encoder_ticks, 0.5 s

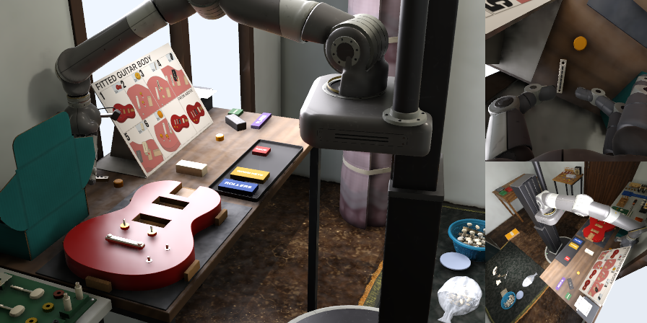R joints 17 73 38 60 154 -71 117, 772 10 66, 1 -3 -100, -27 96 -3, 32, tips 0 -29 158, 30 124 158, 0 26 160, -30 124 157. Torso joints 842. Base. Camera -62 1448 855, 24 -86 -45, -97 -25 -3
2239,2874,2486,2730,3803,1238,3378,32,0,-29,158,30,124,158,0,26,160,-30,124,157,842,0,0,2048

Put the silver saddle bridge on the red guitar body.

2264,2936,2551,2690,3752,1214,3416,32,0,-29,157,30,125,157,0,27,160,-30,125,157,841,0,0,2048
